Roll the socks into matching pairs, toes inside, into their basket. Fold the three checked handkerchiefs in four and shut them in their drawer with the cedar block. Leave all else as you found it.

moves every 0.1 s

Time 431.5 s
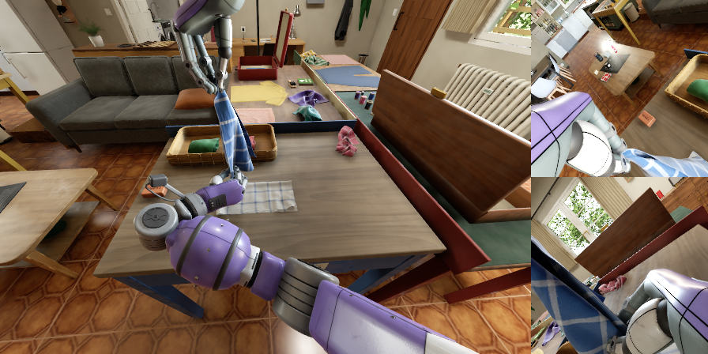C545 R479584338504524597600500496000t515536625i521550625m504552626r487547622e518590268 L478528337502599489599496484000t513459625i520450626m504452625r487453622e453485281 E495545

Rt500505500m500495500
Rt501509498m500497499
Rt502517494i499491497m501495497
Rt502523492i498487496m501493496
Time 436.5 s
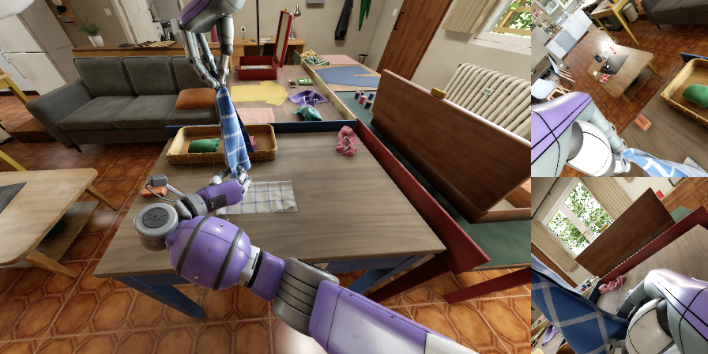C545 R479584338504524597600500496012t516535623i521561624m504563625r487561621e518590268 L477528343502599489599496484000t513459625i520450626m504452625r487453622e458489284 E495545

L499500506
Rm500498500r500499500 L500500506
Rt500505498i499496499m500498500r500498500 L500500505
Rm500498500 L500500503
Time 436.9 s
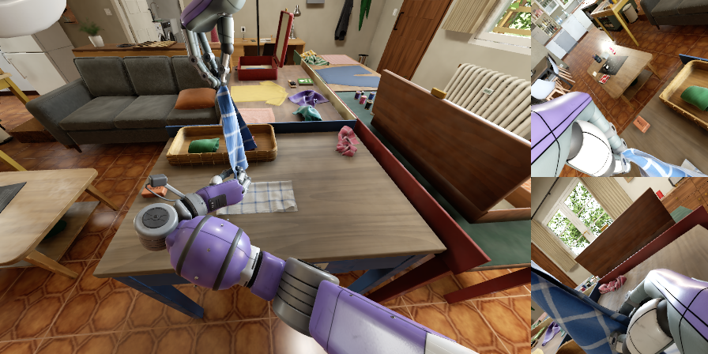C545 R479584338504524597600500496001t516543621i521557624m504560624r487559621e518590268 L477528345502599489599496484000t513459625i520450626m504452625r487453622e461490285 E495545

Rt500503499i500497499r500498500 L500500501501500500500
Rt500500501i500499500m500499501
Rt500498501m500500501r500498500
Rt500496502i500501501
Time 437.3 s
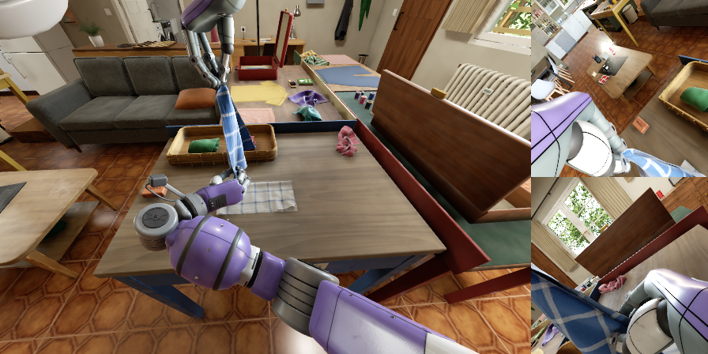C545 R479584338504524597600500496001t516542622i521557624m504559624r487557621e518590268 L477528346502599489599497484000t513459625i520450626m504452625r487453622e461490285 E495545

hold
Rt500496502r500499500
hold
Rr500499500
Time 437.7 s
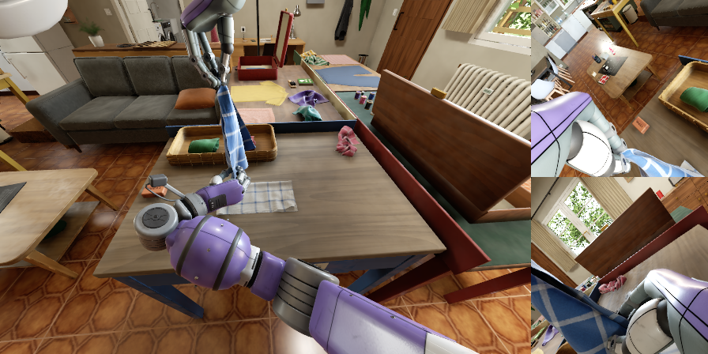C545 R479584338504524597600500496006t516537624i521558625m504559624r487555621e518590268 L477528346502599489599497484000t513459625i520450626m504452625r487453622e460490285 E495545

Rr500499500
hold
hold
Rt500499500m500500501
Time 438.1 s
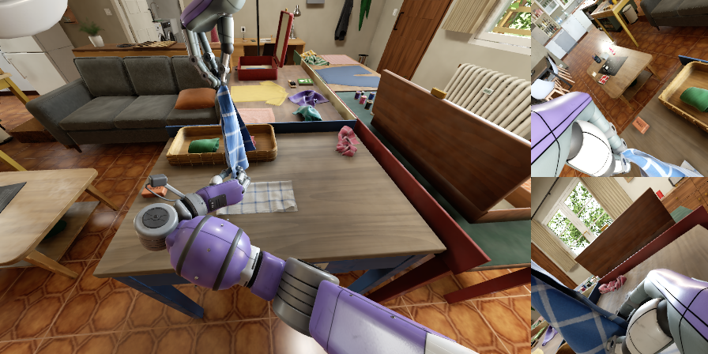C545 R479584338504524597600500496007t516537624i521558625m504559624r487554621e518590268 L477528346502599489599497484000t513459625i520450626m504452625r487453622e460490285 E495545

hold
hold
Rr500499500
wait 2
L501500502500501500500
L502500504500502500500
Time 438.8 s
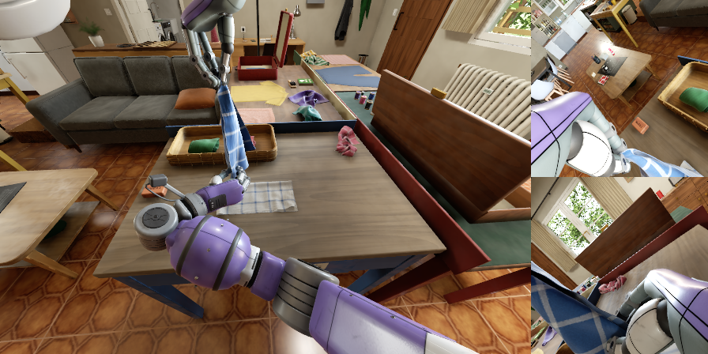C545 R479584338504524597600500496008t515536624i521558625m504559625r487554621e518590268 L478528346502599489599496483000t513459625i520450626m504452625r487453622e461491285 E495545

L502500505500502500500
L502500505500502500500
L502500505500502500500
L502500505500502500500
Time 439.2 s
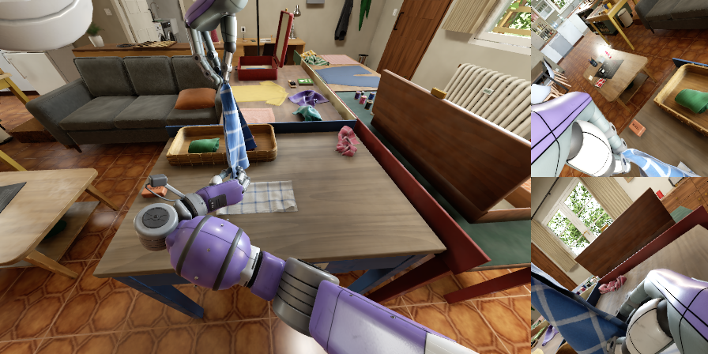C545 R479584338504524597600500496008t515536624i521558625m504559625r487554621e518590268 L478528348501599489598496480000t513459625i520450626m504452625r487453622e463492285 E495545

L503500505500502500500
L503500505500502500500
L501500503500502500500
hold
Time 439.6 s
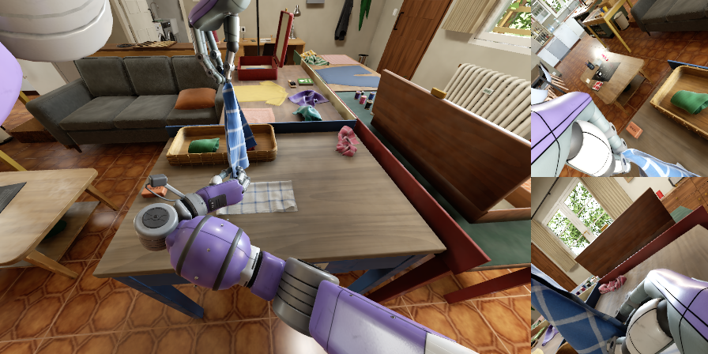C545 R479584338504524597600500496008t515536624i521558625m504559625r487554621e518590268 L479528350501599489597496477000t513459625i520450626m504452625r487453622e466494286 E495545

hold
hold
hold
hold
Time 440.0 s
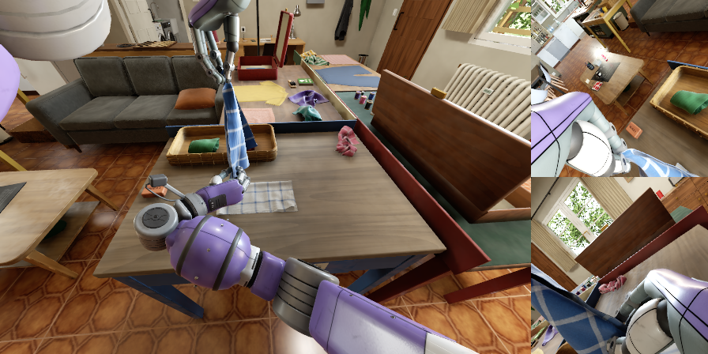C545 R479584338504524597600500496008t515536624i521558625m504559625r487554621e518590268 L479528350501599489597496477000t513459625i520450626m504452625r487453622e465493286 E495545

hold
hold
hold
hold
hold
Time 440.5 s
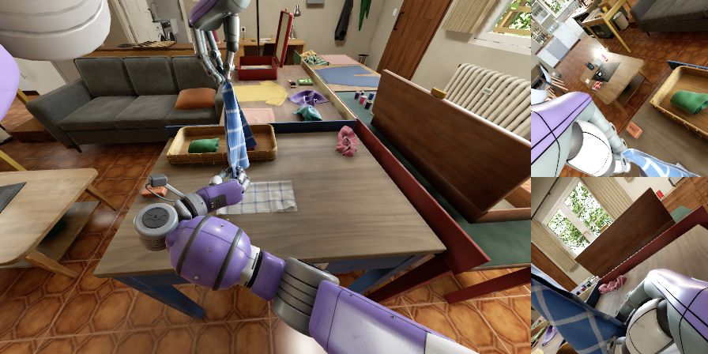C545 R479584338504524597600500496008t515536624i521558625m504559625r487554621e518590268 L479528350501599489597496477000t513459625i520450626m504452625r487453622e465493286 E495545

R500498497
R500495494e500503495
R501495493e499504493
R501495494e499504493
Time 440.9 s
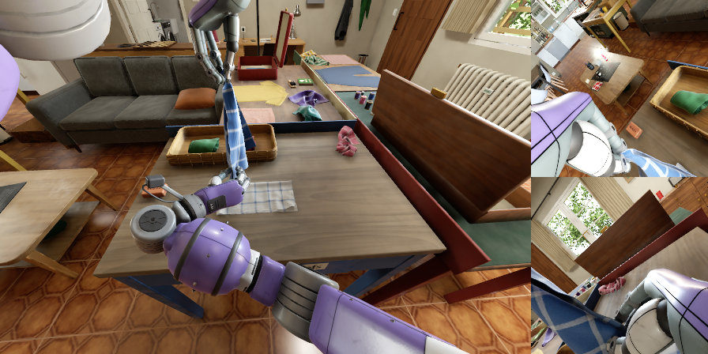C545 R479583336504524597600500496008t515536624i521558625m504559625r487554621e518591266 L479528350501599489597496477000t513459625i520450626m504452625r487453622e466494286 E495545

R500497496
hold
R500500500
hold
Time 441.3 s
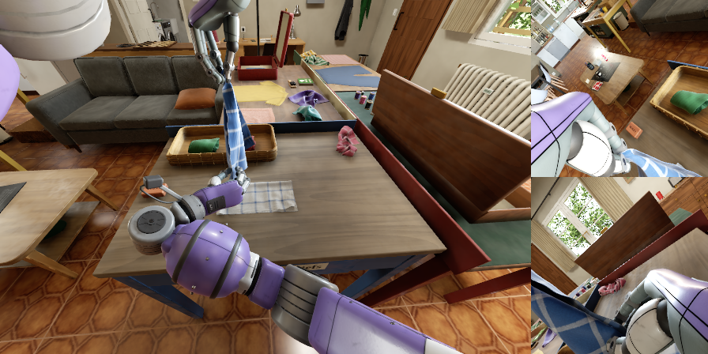C545 R479582335504524597600500496008t515536624i521558625m504559625r487554621e517592265 L479528350501599489597496477000t513459625i520450626m504452625r487453622e466493286 E495545

hold
hold
hold
hold
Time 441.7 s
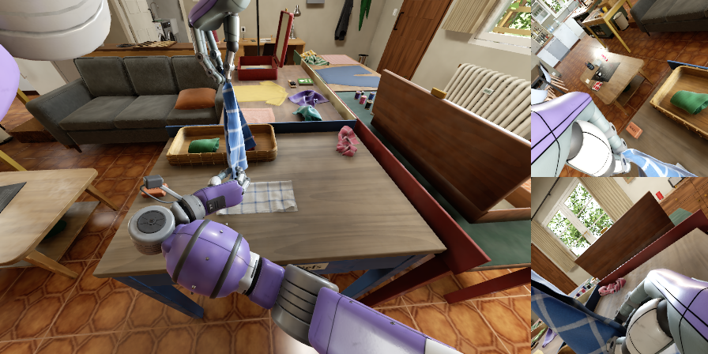C545 R479582335504524597600500496008t515536624i521558625m504559625r487554621e517592265 L479528350501599489597496477000t513459625i520450626m504452625r487453622e466493286 E495545

hold
hold
R500500499t500504499i500498500m500499499
R499500498t501510497i500495499m500497499
R499500498t501515495i500492497m501495498
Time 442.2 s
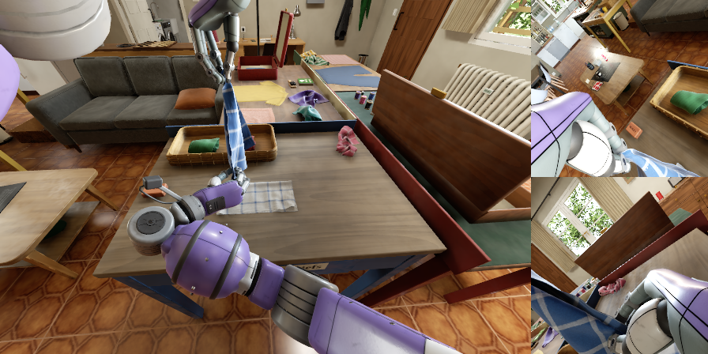C545 R479582335504524597600500496001t516541623i521556625m504558625r487554621e517592265 L479528350501599489597496477000t513459625i520450626m504452625r487453622e466493286 E495545

Rt501513495i500493497
R500500499t501512496i499493498
Rm500497499
hold
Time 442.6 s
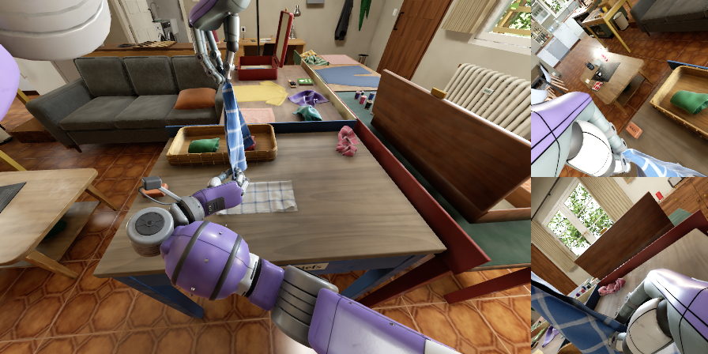C545 R479582334504524597600500496000t516542623i520556625m504557624r487554621e517592265 L479528350501599489597496477000t513459625i520450626m504452625r487453622e466493286 E495545

Rt501512495i500491497m500496499r500498500
hold
Rt501513495
Rm500496498
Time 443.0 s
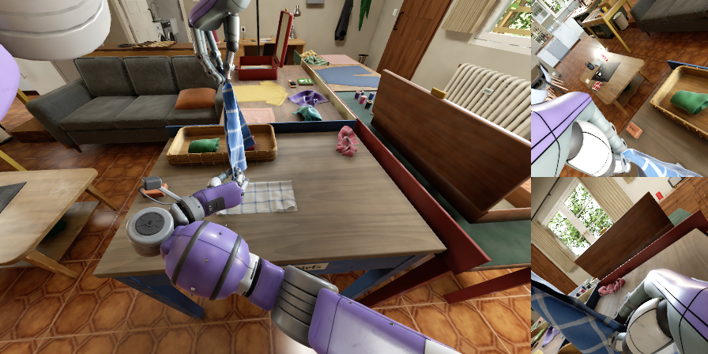C545 R479582334504524597600500496000t516541623i521556625m504556625r487552621e517592265 L479528350501599489597496477000t513459625i520450626m504452625r487453622e466493286 E495545

hold
hold
hold
hold
hold
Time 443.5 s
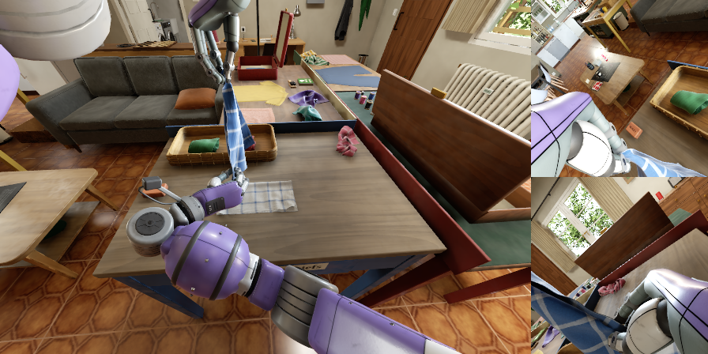C545 R479582334504524597600500496000t516541623i521556625m504556625r487552621e517592265 L479528350501599489597496477000t513459625i520450626m504452625r487453622e466493286 E495545

L500501500500507501500e488499501
L500501499500514501500
L499500499500517500500e472495499
L499499498501517500500
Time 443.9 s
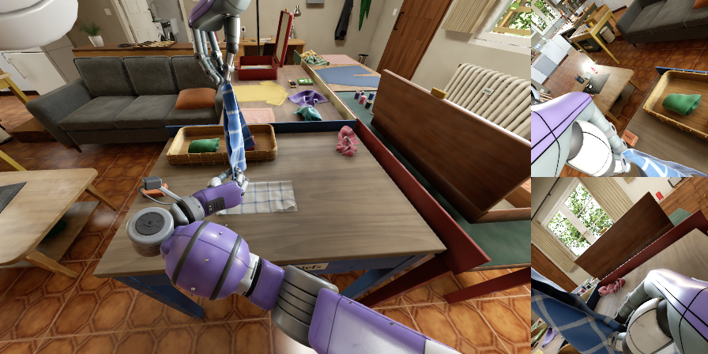C545 R479582334504524597600500496000t516541623i521556625m504556625r487552621e517592265 L479529350499599489593497464000t513459625i520450626m504452625r487453622e458492286 E495545

L499500499501517500500
L500500499500517500500
L500500498500517500500
L499501498500517500500
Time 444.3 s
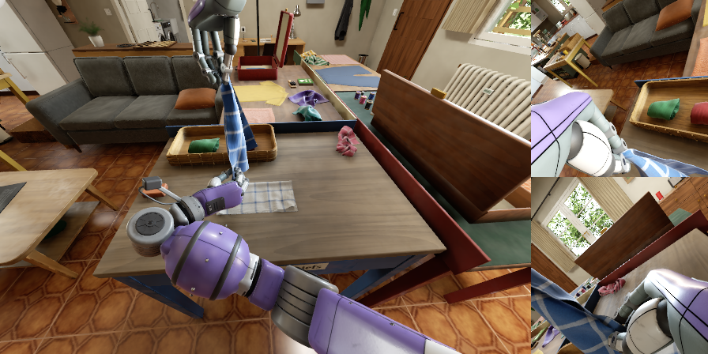C545 R479582334504524597600500496000t516541623i521556625m504556625r487552621e517592265 L479529349495599491579498439000t513459625i520450626m504452625r487453622e448490284 E495545

L499501498500517500500
L500500499501517500500
L500500499501517500500
L499500498500517501500
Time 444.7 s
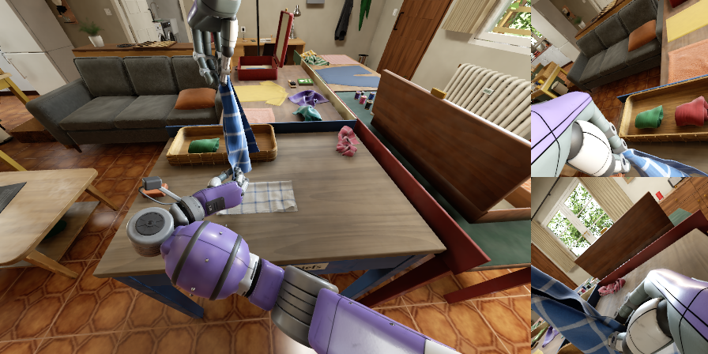C545 R479582334504524597600500496000t516541623i521556625m504556625r487552621e517592265 L478529349493600493561499421000t513459625i520450625m504452625r487453622e440489283 E495545

L499500498500517501500
L499500498500517500500
L499500499500517501500
L500500499500518503500
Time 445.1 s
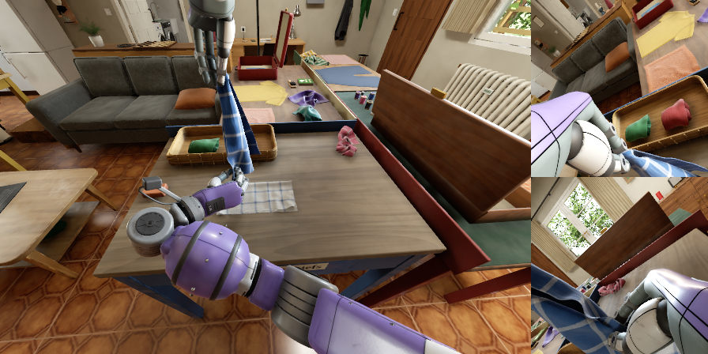C545 R479582334504524597600500496000t516541623i521556625m504556625r487552621e517592265 L478529348490599496541500409000t513459625i520450625m504452625r487453622e432490281 E495545

L501501498500518504500
L501501498499518504500
L500500498499518504500
L499500499500519504500
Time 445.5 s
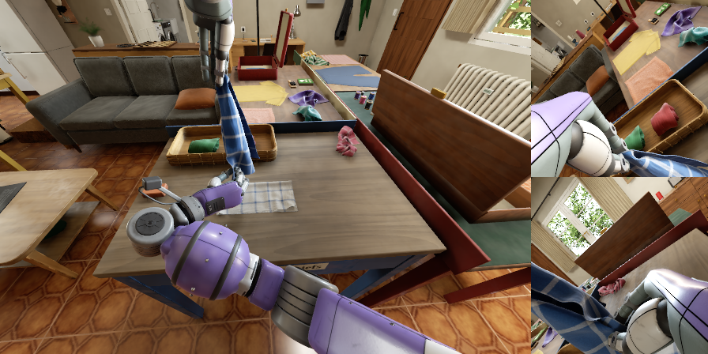C545 R479582334504524597600500496000t516541623i521556625m504556625r487552621e517592265 L478529347482598499511501401000t512459625i520451625m504452625r487453622e427491280 E495545

L500500499500518504500e489501496
L501500498499518504500
L501500498500518504500
L500500498500519504500
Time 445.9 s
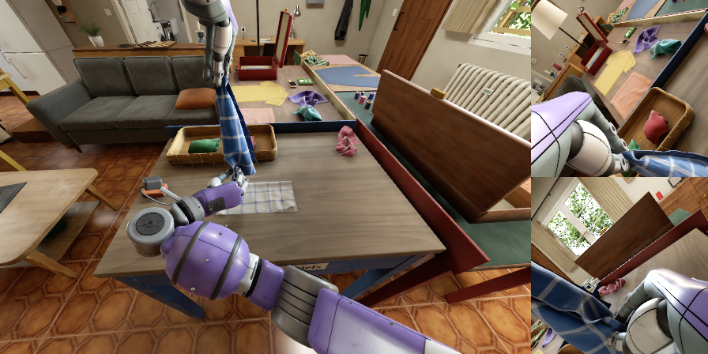C545 R479582334504524597600500496000t516541623i521556625m504556625r487552621e517592265 L478529347477597505483501401000t512459625i520451625m504451626r487453622e422493279 E495545

L500500498502517505500
L500501498504517506500
L501501499505517507500
L501501499505517507500e491501495
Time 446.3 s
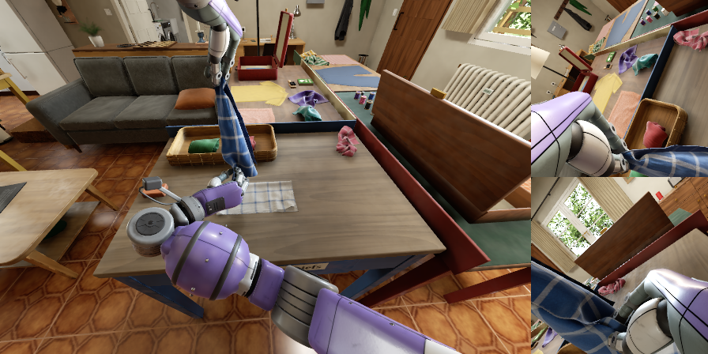C545 R479582334504524597600500496000t516541623i521556625m504556625r487552621e517592265 L478529347471595515461503408000t512459625i520451625m504451626r487453622e418495278 E495545

L500500498506517507500
L500500498506517507500
L500501498505517507500
L500501499505517507500
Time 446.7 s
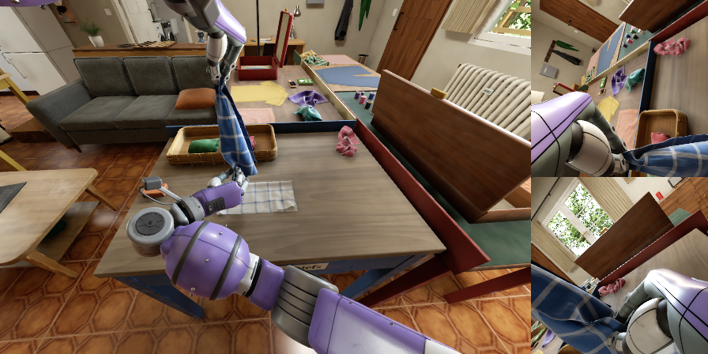C545 R479582334504524597600500496000t516541623i521556625m504556625r487552621e517592265 L478529346467588533436504424000t512459625i520451625m504451626r487453622e413496276 E495545

L500501499505517507500
L500501498505516507500
L499501498506517507500e489503493
L500501498505516506500
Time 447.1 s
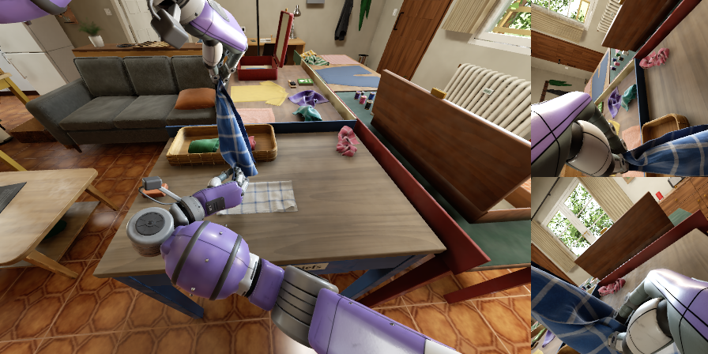C545 R479582334504524597600500496000t516541623i521556625m504556625r487552621e517592265 L478529346468581549418502443000t512459625i520451625m504451626r487453622e409498273 E495545

L499500499503510504500
L500500500
hold
hold
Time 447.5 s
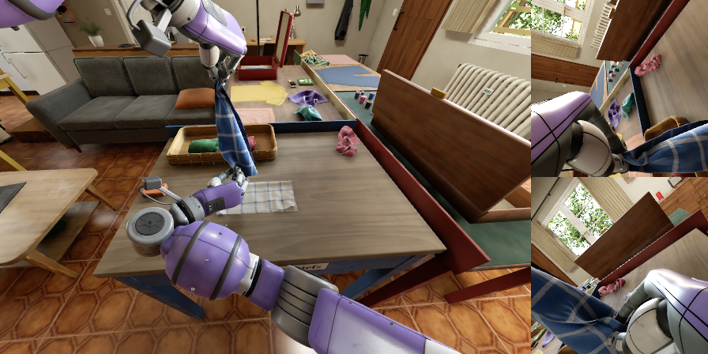C545 R479582334504524597600500496000t516541623i521556625m504556625r487552621e517592265 L478529346469579554413500450000t511459625i520451625m504451626r487453622e407499273 E495545

hold
hold
R509494498497494500500 L499500503500497501500
R518487495494487499500e532511505 L498500506501495502500
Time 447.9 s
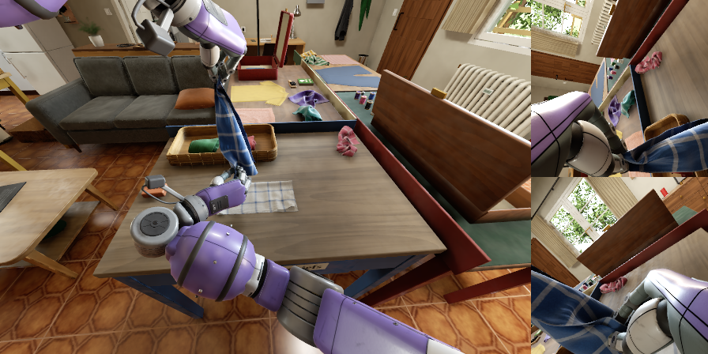C545 R481580334498527596600500502000t516541623i521556625m504556625r487552621e520593265 L477529347467578553415500448000t511459625i520451625m504451626r487453622e408498273 E495545

R523485494492485499500e538510507 L498500508501494502500
R523485494492485499500e535507507 L498499508501493502500
R521485494492486499500e531506504 L497499508500493502500
R520484495493486498500e523507498 L497500507500494502500
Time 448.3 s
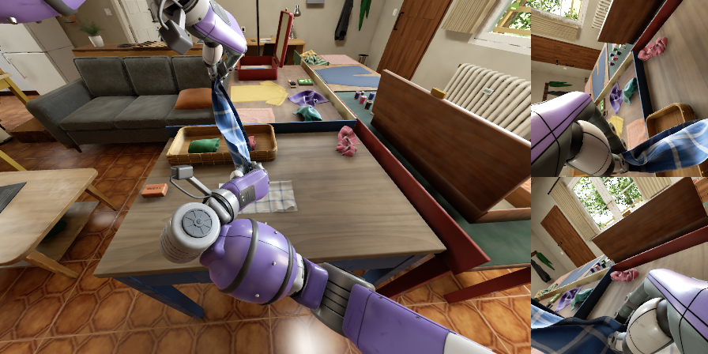C545 R489575331480537590598500522000t516542623i521556625m504556625r487552621e535597267 L476529350461577550420498440000t512458625i520451625m504451626r487453622e411497275 E495545

R519481497493487498500e515507494 L497500507501494502500
R518479498493489497500e508503496 L498500506501495502500
R518478499494489496500e507498504 L499499505501496501500
R517478500494489496500 L498500506500495501500
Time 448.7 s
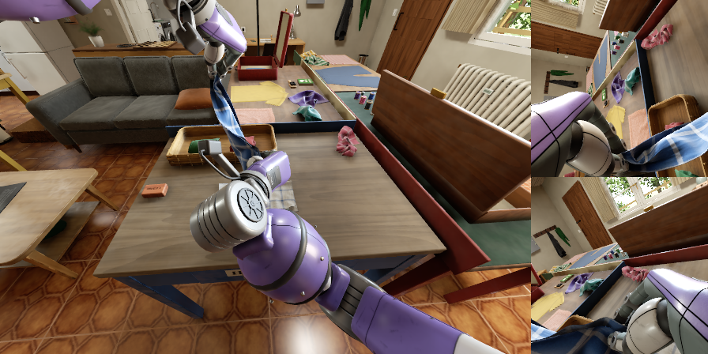C545 R496567330465548581592499540000t516542623i521556625m504556625r487552621e540598267 L475529353455576548425497434000t512458625i520451625m504451626r487453622e414496276 E495545

R517477500493489496500 L498500506500495502500
R517478500493489496500e495494508 L498500506501495502500
R517477500493489496500e481497499 L497500506501495501500
R515479500493490497500e470497495 L498500505500496501500
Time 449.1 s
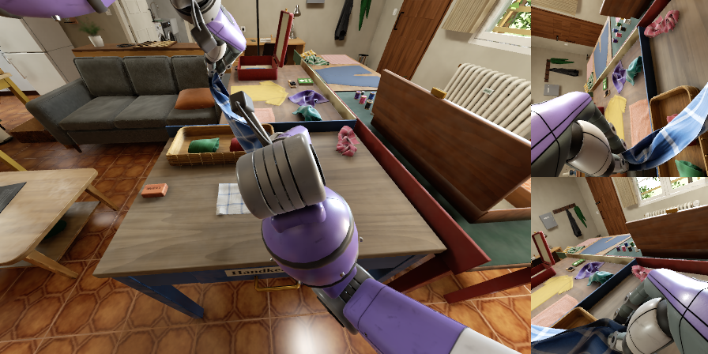C545 R504556329454559566582499557000t516542623i521556625m504556624r487552621e537596270 L473529356450574544430496428000t512458625i520451625m504451626r487453622e417495278 E495545

R509488500496494498500e478497496 L499500503500497501500
hold
hold
hold
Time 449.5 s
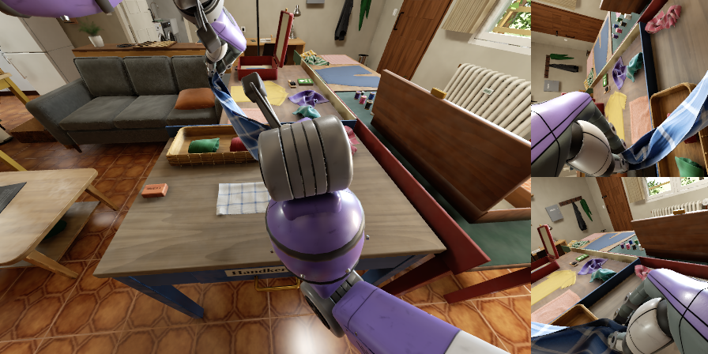C545 R506554329453561563580500560000t516542623i521556625m504556624r487552621e532595269 L473529356448574543432495427000t512458625i520451625m504451626r487453622e419495278 E495545

hold
hold
hold
Rt501512496i499492497m500497499r500501500
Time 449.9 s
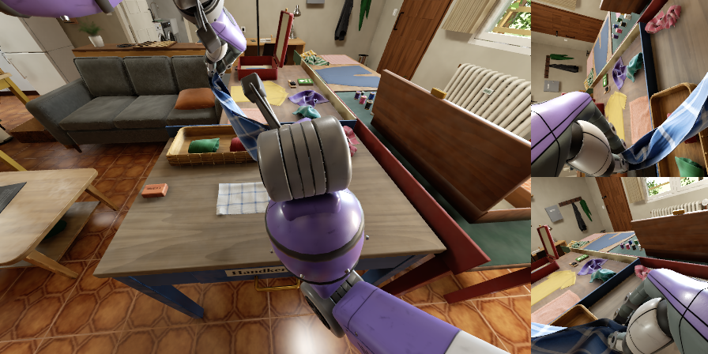C545 R506554329453561563580500560000t516542623i521556625m504556624r487552621e532595269 L473529356448574543432495427000t512458625i520451625m504451626r487453622e419494278 E495545

Rt500502499i499500499m500503500r500507501
Rt499488501i500510500m500511501r500511500
Rt499481501i500514500m500514500r501514500
Rt499480501i500514500m500512500
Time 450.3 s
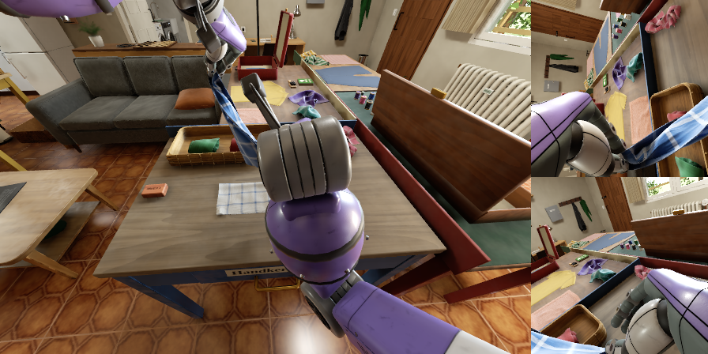C545 R506554329453561563580500560023t515529624i521566625m504567625r488564622e532595269 L473529356448574543432495427000t512458625i520451625m504451626r487453622e419494278 E495545

Rt500489500i500507500m500506500r500510500
Rt500496500
hold
hold
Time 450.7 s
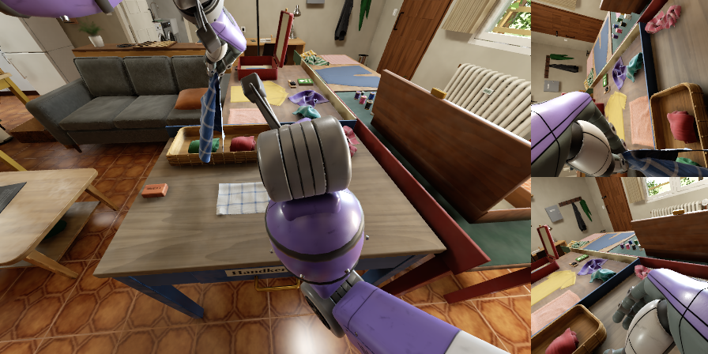C545 R506554329453561563580500560034t515522624i521571625m504571625r487571622e532595269 L473529356448574543432495427000t512458625i520451625m504451626r487453622e419495278 E495545

hold
hold
hold
hold
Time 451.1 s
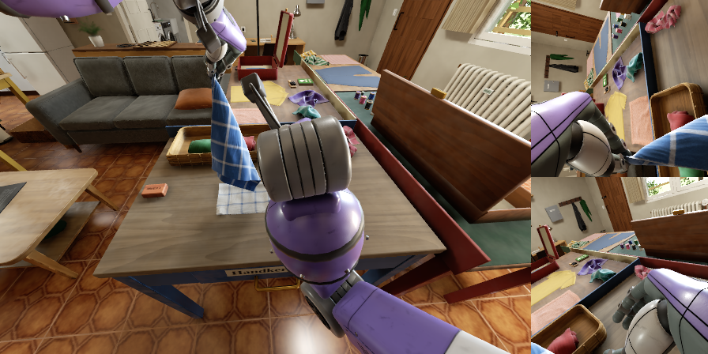C545 R506554329453561563580500560034t515522624i521571625m504571625r487572622e532595269 L473529356448574543432495427000t512458625i520451625m504451626r487453622e419495278 E495545

hold
R497508500503501502500e510508492
R494516500507502505500e522514485
R493519499509502506500e529515484
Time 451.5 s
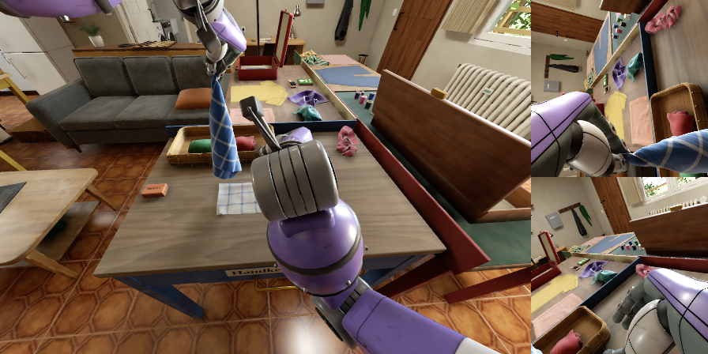C545 R504558329452555568581499558034t515522624i521571625m504571625r487572622e536598265 L473529356448574543432495427000t512458625i520451625m504451626r487453622e419494278 E495545

R493518499508502505500e528512485
R493519500508503505500e522511482
R492519500508503506500
R492519500508502506500
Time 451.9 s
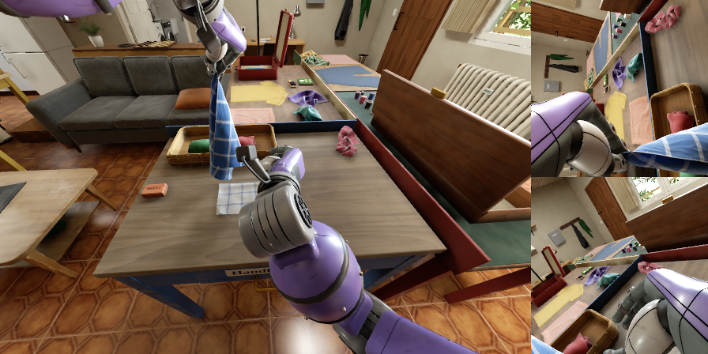C545 R500566329451542576584499555034t515522624i521571625m504571625r487572622e546603257 L473529356448574543432495427000t512458625i520451625m504451626r487453622e419495278 E495545

R493519500509502505500
R492520500509503505500e518505486
R492519500508503506500e519501495
R493519500508502506500e514502494
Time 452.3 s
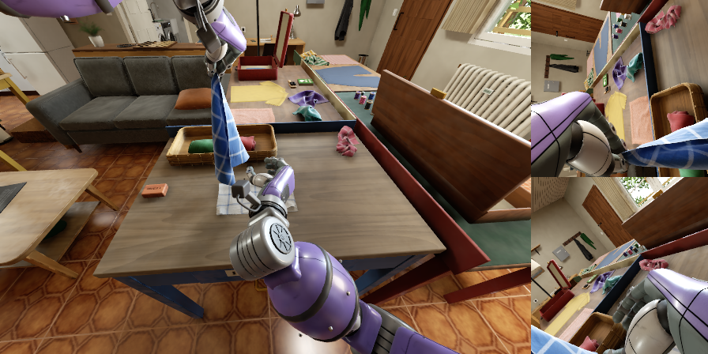C545 R497573330451529582586499551034t515522624i521571625m504571625r487572622e552605251 L473529356448574543432495427000t512458625i520451625m504451626r487453622e419495278 E495545

R493518500508502505500e508503489
R495511500505501503500e503502493
hold
hold
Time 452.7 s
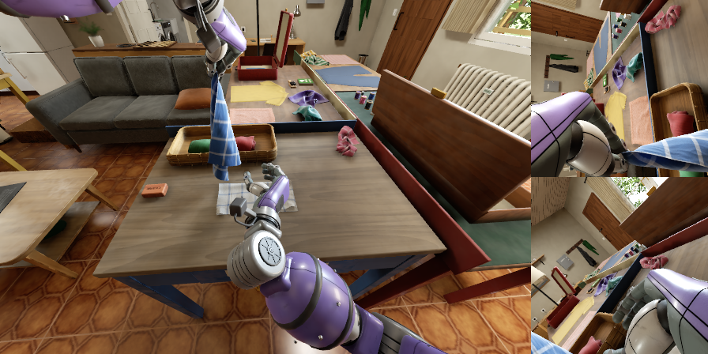C545 R495577330451521585587500550034t515522624i521571625m504571625r487572622e555606248 L473529356448574543432495427000t512458625i520451625m504451626r487453622e419494278 E495545

hold
hold
hold
hold
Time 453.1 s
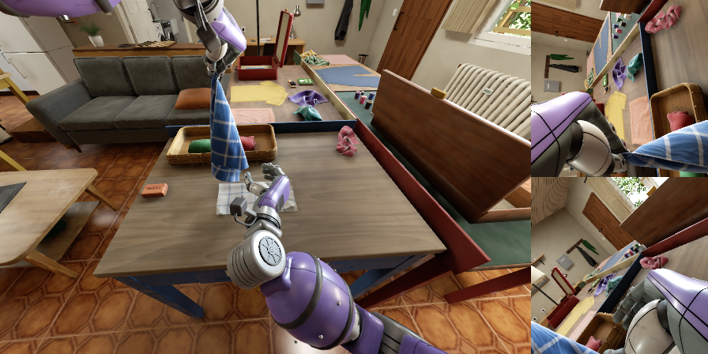C545 R496577330451521585587500550034t515522624i521571625m504571625r487572622e555606249 L473529356448574543432495427000t512458625i520451625m504451626r487453622e419494278 E495545

hold
hold
hold
hold
